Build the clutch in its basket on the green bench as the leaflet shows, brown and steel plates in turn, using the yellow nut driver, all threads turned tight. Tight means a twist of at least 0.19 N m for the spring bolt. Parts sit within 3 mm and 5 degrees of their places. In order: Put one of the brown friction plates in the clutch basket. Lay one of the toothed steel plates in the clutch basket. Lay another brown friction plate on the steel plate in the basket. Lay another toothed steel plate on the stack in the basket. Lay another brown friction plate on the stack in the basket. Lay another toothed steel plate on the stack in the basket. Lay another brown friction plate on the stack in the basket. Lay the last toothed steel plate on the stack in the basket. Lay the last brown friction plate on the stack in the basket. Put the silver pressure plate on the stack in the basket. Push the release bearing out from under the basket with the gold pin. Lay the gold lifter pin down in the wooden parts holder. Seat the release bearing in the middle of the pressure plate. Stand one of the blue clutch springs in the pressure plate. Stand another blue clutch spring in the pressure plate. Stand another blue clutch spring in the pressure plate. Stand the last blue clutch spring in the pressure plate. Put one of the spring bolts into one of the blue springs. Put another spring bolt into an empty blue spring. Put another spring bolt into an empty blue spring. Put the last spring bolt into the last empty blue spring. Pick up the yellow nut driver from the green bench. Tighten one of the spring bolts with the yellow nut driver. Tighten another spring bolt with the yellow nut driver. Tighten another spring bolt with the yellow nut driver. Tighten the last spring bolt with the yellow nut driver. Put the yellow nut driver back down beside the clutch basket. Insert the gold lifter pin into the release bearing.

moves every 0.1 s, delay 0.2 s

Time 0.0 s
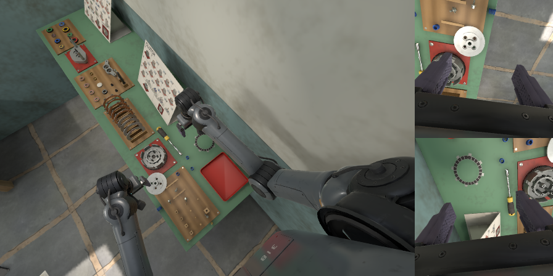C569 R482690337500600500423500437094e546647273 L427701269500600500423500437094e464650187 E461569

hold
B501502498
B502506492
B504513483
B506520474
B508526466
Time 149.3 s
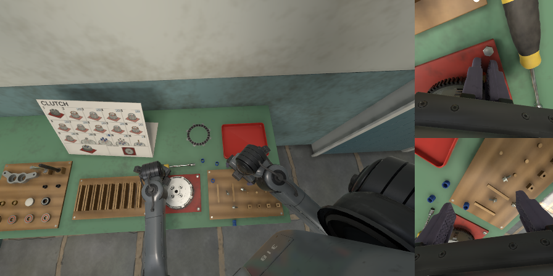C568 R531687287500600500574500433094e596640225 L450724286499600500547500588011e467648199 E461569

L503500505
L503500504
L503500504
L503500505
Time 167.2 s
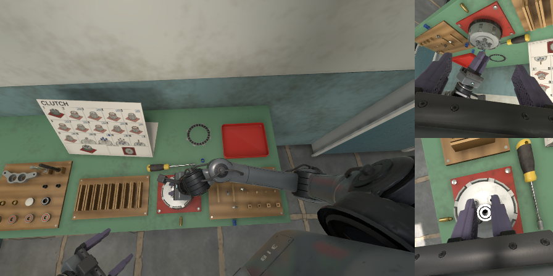C568 R464697272450587498496500600024e578649271 L432663229543576549424501565093e412597123 E461569

hold
hold
hold
R500501500
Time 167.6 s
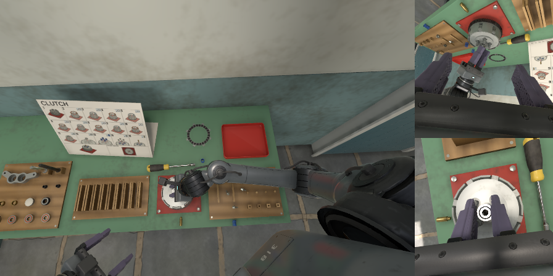C568 R463700271450587498495500600024e579648274 L432663229543576549424501565093e412597123 E461569

R500502500
R500503500
R500505500
R500506500
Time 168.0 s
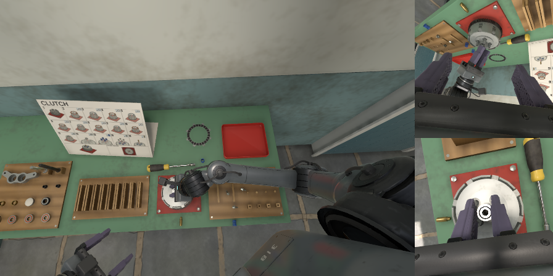C568 R463700271450587498495500600024e579648274 L432663229543576549424501565093e412597123 E461569

R500505500e500498506
R500504500e500498509
R500504500e499498509
R500500500e500500500
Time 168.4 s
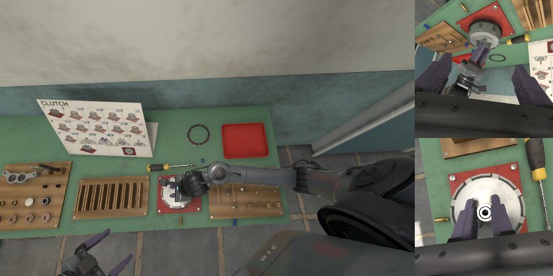C568 R463702271450587498495500600024e579648276 L432663229543576549424501565093e412597123 E461569

hold
hold
hold
hold
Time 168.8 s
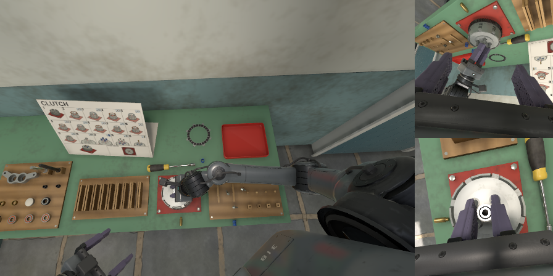C568 R463703271450587498495500600024e579648276 L432663229543576549424501565093e412597123 E461569

hold
R500500500500500500510
R500500500500500500507
hold
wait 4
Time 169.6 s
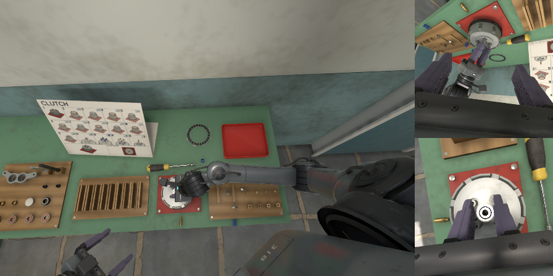C568 R463703271450587498495500600031e579648276 L432663229543576549424501565093e412597123 E461569

R500494500
R500485500
R500474500
R500464500e491505484
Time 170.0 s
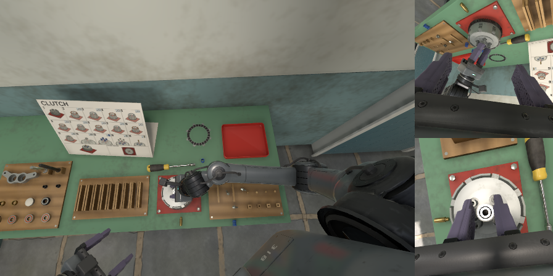C568 R463701271450587498495500600031e579648276 L432663229543576549424501565093e412597123 E461569

R500467500
R500477500
R500487500
hold
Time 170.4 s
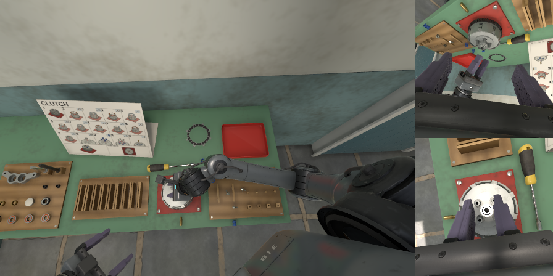C568 R463687271450587498495500600031e575650270 L432663229543576549424501565093e412597123 E461569

hold
hold
hold
R500498500 L500498500
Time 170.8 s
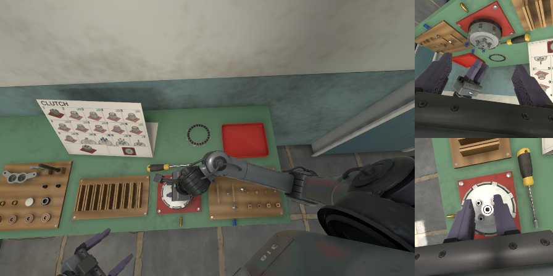C568 R463685271450587498495500600031e574650269 L432663229543576549424501565093e412597123 E461569

R500492500e499493498 L500492500e500492500
R499485500e500484499 L500485500e500485500
R499479501e500479500 L500479500e500479500
R500475501e497480497 L500475500e499477499
R500475500e496481496 L500475500e499477500
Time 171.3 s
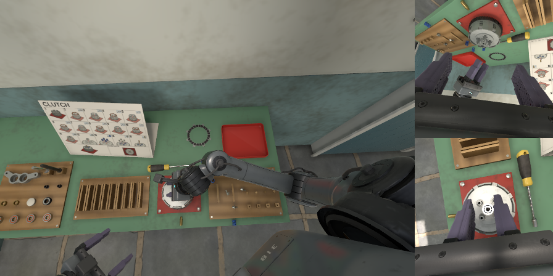C568 R463682271450587498495500600031e573646268 L432660229543576549424501565093e412593123 E461569

R500479499e498480498 L500479500e500479500
R500481500e500480500 L500481500e500480500
R500480501e500480500 L500480500e500480500
R500480500e500480501 L500480500e500480500
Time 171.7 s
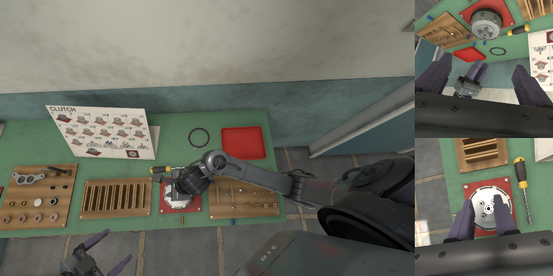C569 R463677270450587497494500600031e572643267 L433654228543576550424501564093e413589121 E461569

R500481500e501480501 L500481500e500481500
R500480500e500480500 L500480500e500480500
R500480500e500480500 L500480500e500480500
R500480500e500480500 L500481500e500480500
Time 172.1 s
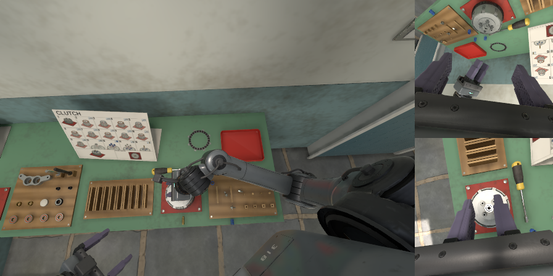C569 R462682267450587498495500600031e570647263 L431659225543576549424501565093e410593119 E461569

R500481500e501480500 L500481500e500481500
R500484500e503479503 L500483500e501482500
R500490500e505482506 L500489500e501487501
Re503491504
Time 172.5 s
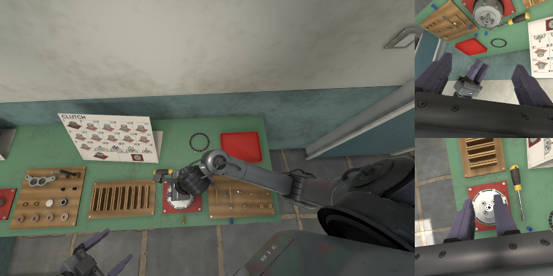C569 R463682269450587497494500600031e573647266 L433659227543576550424501564093e413594120 E461569

hold
hold
hold
R500499500
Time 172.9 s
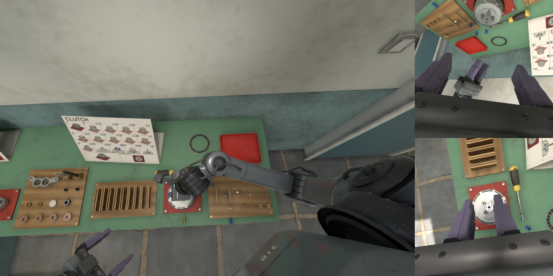C568 R462684271450587497494500600031e572649269 L431661229543576549424501565093e411596122 E461569

R503501500499502499500 L502504499500499500500
R509505502496507498500 L508515496501496500500
R518510504492513496500 L516530491502492501500
R528517506488521493500 L524545487501487502500
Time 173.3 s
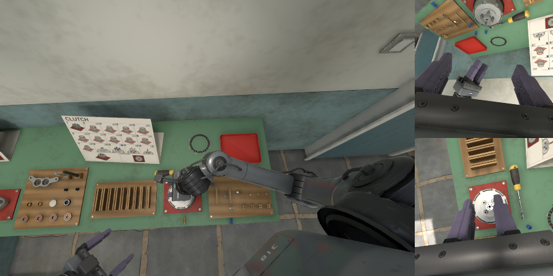C568 R464685272451587497499502600031e573649267 L433664228541575551422500563093e414597121 E461569

R532521507486526491500e506502462 L528554484499484502500
R533522507487528490500e504500461 L530558482495483502500
R531522507488529490500e504498466 L528556481491484502500
R528523508489531490500e506497474 L522543485491487502500
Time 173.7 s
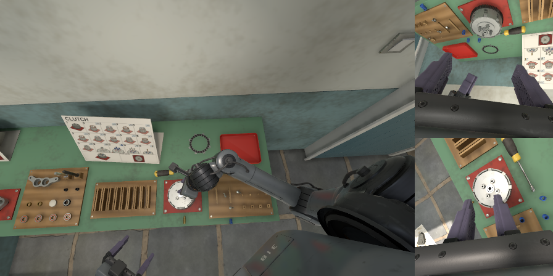C568 R477693274461592496536519591031e576649252 L444686222528578557410499544093e434608112 E461569

R526523509490531491500e509497482 L515528490493492501500
R524522508492531491500e513497490 L506513495496496500500
R523521508493531491500
R521521507494532491500
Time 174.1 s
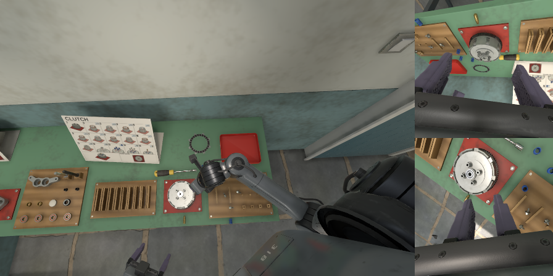C568 R489703278473596497576524561031e579648243 L451700217520583552405502532093e445614111 E461569

R519522507495532492500
R517521507496532493500
R515521506497532493500
R513521506497532493500 L500500500
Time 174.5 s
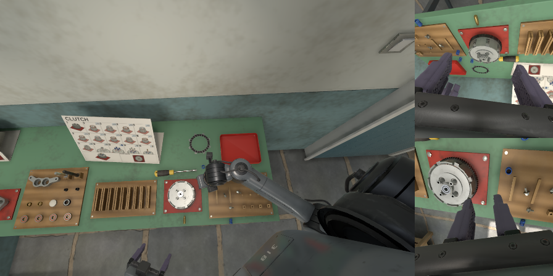C568 R497713281484599499597516516031e584647244 L451700217519583552405502532093e445614111 E461569

R513522506497532493500
R511521506498532494500
R509521505499532494500
R507521505499531495500
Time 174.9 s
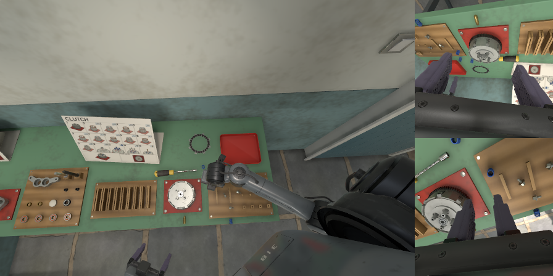C568 R503723284494600500594506467031e585647247 L451700217519583552405502532093e445614111 E461569

R506522504499527496500
R503521502500516498500
R501518501500506499500
R501510500
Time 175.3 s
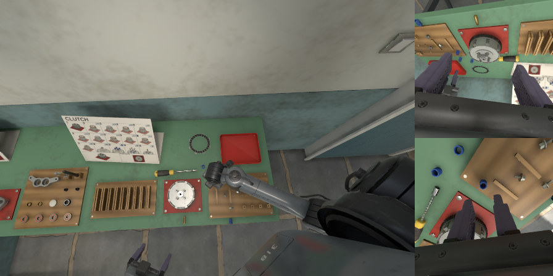C568 R505732285500600500575500434031e582648248 L451700217519583552405502532093e445614111 E461569

R500503500
hold
hold
R500509500
R500519500e493502502
